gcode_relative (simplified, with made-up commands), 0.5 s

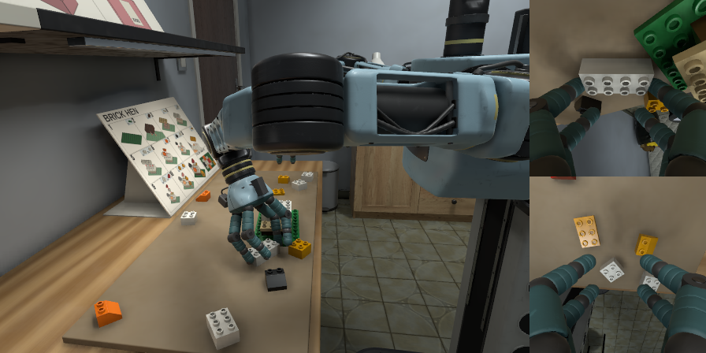R 407 -210 909, 0 0 -100, 12 -99 0, 44, tips 19 -30 131, 19 30 131, -19 30 130, -19 -29 131. L 389 172 842, -42 28 -87, -56 -83 0, 60, tips 19 37 131, 19 -39 131, -19 -28 131, -19 28 131. Base. Camera 285 691 1157, 19 -93 -32, -98 -19 -4

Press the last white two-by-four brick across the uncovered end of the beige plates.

T2 G91 G1 X0.1 Y0.0 Z12.6 A0.0 B0.0 C0.0 S40.7
T2 M100 (thumb) 0.0 -43.0 -25.8
T2 M100 (index) 0.0 52.8 -47.1
T2 M100 (middle) 0.0 48.3 -34.4
T2 M100 (ring) 0.0 -49.0 -34.4
